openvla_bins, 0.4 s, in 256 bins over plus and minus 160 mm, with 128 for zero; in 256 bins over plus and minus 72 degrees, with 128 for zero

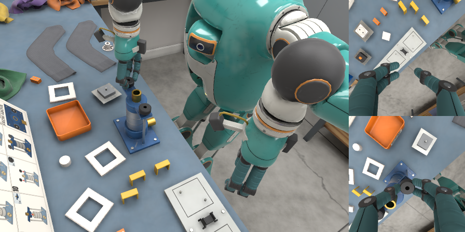R -127 -100 673, -12 65 75, 24 -72 65, 22, tips 0 -20 144, 12 19 145, -12 18 146. L 118 103 446, -12 65 75, 32 -69 65, 30, tips 0 24 145, 12 -24 147, -12 -24 147. Base. Camera 629, 12 -65 -75

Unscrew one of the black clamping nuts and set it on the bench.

128 127 128 128 127 126 56 128 106 136 128 146 134 128 146 134 128 128 128 128 128 128 62 128 128 128 128 128 128 128 128 128 128 128 128
